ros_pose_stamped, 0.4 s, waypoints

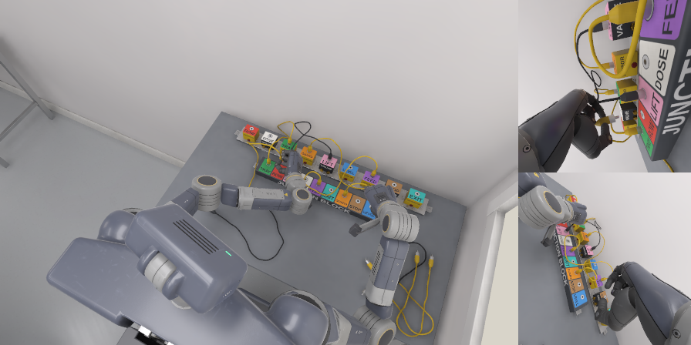R 523 -288 225, 23 -14 -96, 76 64 9, 10, tips 17 29 106, 17 65 108, 6 43 75, -10 40 66, -22 39 60. L 623 74 107, 27 87 -42, -96 21 -19, 2, tips 17 -35 106, 18 -58 108, 7 -45 63, -10 -43 56, -22 -42 50. Base. Camera -14 -200 1236, 42 24 -87, 45 -89 -3
right_pose: {position: {x: 0.5226, y: -0.2882, z: 0.2255}, orientation: {x: 0.422, y: 0.896, z: -0.014, w: 0.137}}
right_gripper: {position: 0.0101}
right_thumb: {thumb_x: 0.0174, thumb_y: 0.0292, thumb_z: 0.1063}
right_index: {index_x: 0.0174, index_y: 0.0652, index_z: 0.1078}
right_middle: {middle_x: 0.0063, middle_y: 0.0433, middle_z: 0.0745}
right_ring: {ring_x: -0.0100, ring_y: 0.0404, ring_z: 0.0661}
right_little: {little_x: -0.0216, little_y: 0.0389, little_z: 0.0598}
left_pose: {position: {x: 0.6230, y: 0.0736, z: 0.1069}, orientation: {x: -0.567, y: 0.623, z: 0.274, w: 0.465}}
left_gripper: {position: 0.0018}
left_thumb: {thumb_x: 0.0167, thumb_y: -0.0346, thumb_z: 0.1060}
left_index: {index_x: 0.0184, index_y: -0.0575, index_z: 0.1079}
left_middle: {middle_x: 0.0066, middle_y: -0.0451, middle_z: 0.0626}
left_ring: {ring_x: -0.0097, ring_y: -0.0430, ring_z: 0.0558}
left_little: {little_x: -0.0219, little_y: -0.0417, little_z: 0.0505}
base: {forward: 0.0000, left: 0.0000, turn_left: 0.000}

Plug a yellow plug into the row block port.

right_pose: {position: {x: 0.5227, y: -0.2880, z: 0.2260}, orientation: {x: 0.422, y: 0.896, z: -0.014, w: 0.137}}
right_gripper: {position: 0.0098}
right_thumb: {thumb_x: 0.0173, thumb_y: 0.0291, thumb_z: 0.1068}
right_index: {index_x: 0.0172, index_y: 0.0653, index_z: 0.1079}
right_middle: {middle_x: 0.0068, middle_y: 0.0434, middle_z: 0.0737}
right_ring: {ring_x: -0.0102, ring_y: 0.0405, ring_z: 0.0650}
right_little: {little_x: -0.0210, little_y: 0.0388, little_z: 0.0589}
left_pose: {position: {x: 0.6229, y: 0.0735, z: 0.1069}, orientation: {x: -0.566, y: 0.623, z: 0.274, w: 0.465}}
left_gripper: {position: 0.0000}
left_thumb: {thumb_x: 0.0201, thumb_y: -0.0562, thumb_z: 0.0919}
left_index: {index_x: 0.0235, index_y: -0.0374, index_z: 0.0937}
left_middle: {middle_x: 0.0066, middle_y: -0.0452, middle_z: 0.0625}
left_ring: {ring_x: -0.0098, ring_y: -0.0431, ring_z: 0.0557}
left_little: {little_x: -0.0216, little_y: -0.0417, little_z: 0.0504}
